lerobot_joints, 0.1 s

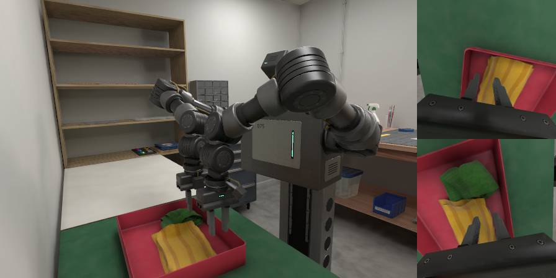R joints 116 12 -116 118 -61 14 117, 439 -99 101, 0 0 -100, -97 22 0, 30. L joints 117 5 -119 107 -58 18 87, 472 59 101, 1 0 -100, 97 -22 1, 30. Torso joints 645. Base. Camera 867 523 461, -61 -77 -17, -78 63 -3
{"right_j1.pos": 116.5, "right_j2.pos": 12.4, "right_j3.pos": -115.6, "right_j4.pos": 118.3, "right_j5.pos": -61.1, "right_j6.pos": 13.9, "right_j7.pos": 116.6, "right_grip.pos": 27, "left_j1.pos": 117.3, "left_j2.pos": 5.3, "left_j3.pos": -118.8, "left_j4.pos": 107.5, "left_j5.pos": -57.7, "left_j6.pos": 18.2, "left_j7.pos": 87.5, "left_grip.pos": 28, "t1.pos": 645.4, "forward.pos": 0.0, "left.pos": 0.0, "turn_left.pos": 0.0}

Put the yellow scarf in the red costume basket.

{"right_j1.pos": 122.4, "right_j2.pos": 12.9, "right_j3.pos": -110.9, "right_j4.pos": 123.3, "right_j5.pos": -61.9, "right_j6.pos": 19.4, "right_j7.pos": 122.4, "right_grip.pos": 60, "left_j1.pos": 123.1, "left_j2.pos": 7.8, "left_j3.pos": -114.6, "left_j4.pos": 113.8, "left_j5.pos": -59.2, "left_j6.pos": 22.2, "left_j7.pos": 91.9, "left_grip.pos": 59, "t1.pos": 645.0, "forward.pos": 0.0, "left.pos": 0.0, "turn_left.pos": 0.0}
